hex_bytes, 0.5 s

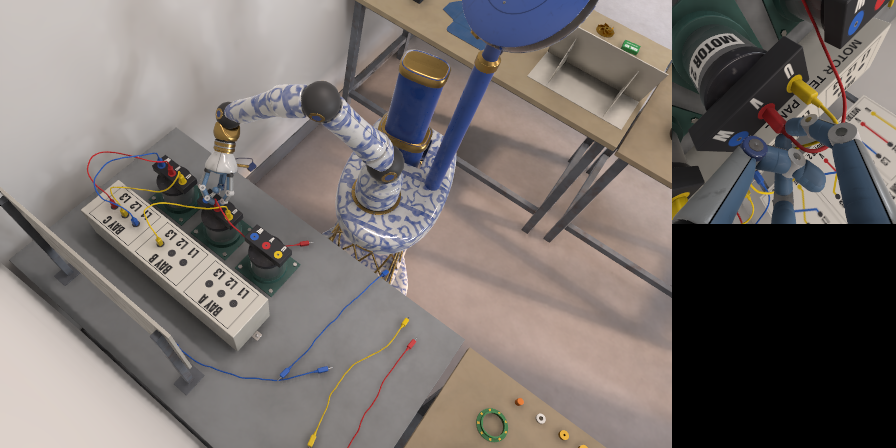R -239 1304 776, -14 68 -72, -13 -73 -67, 16, tips 0 27 99, 10 5 142, -9 5 141. Base. Camera 1488, 7 87 48, 100 -8 0

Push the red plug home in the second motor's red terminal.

7F983E7CA800800800FFE8007F77FA7FE8228067FB81B805800800800
